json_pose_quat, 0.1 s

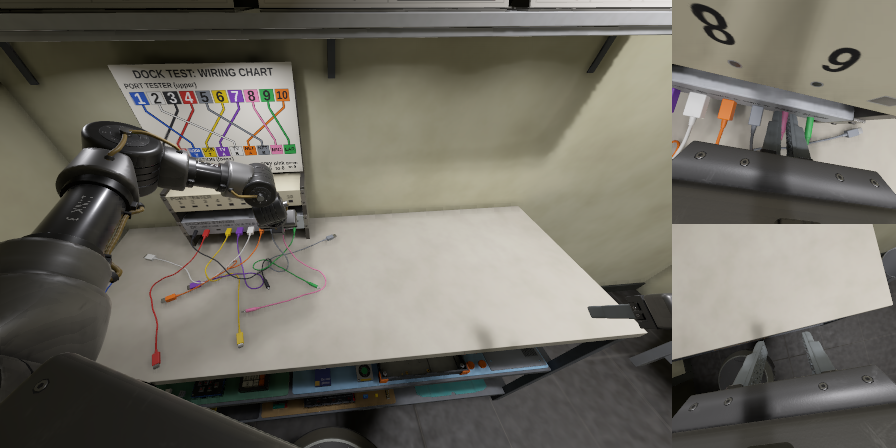R 473 -399 244, 41 14 -90, 34 -94 1, 50. L 640 365 91, 52 20 -83, 37 -93 0, 8. Base. Camera 130 24 656, 70 21 -69, 29 -96 0
{"right": {"position": [0.473, -0.399, 0.244], "rotation": [0.035, -0.960, -0.170, -0.219], "gripper": 0.050}, "left": {"position": [0.640, 0.365, 0.091], "rotation": [0.053, -0.940, -0.183, -0.285], "gripper": 0.008}, "base": [0.000, 0.000, 0.000]}

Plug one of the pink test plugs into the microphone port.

{"right": {"position": [0.473, -0.400, 0.244]}, "left": {"gripper": 0.023}}
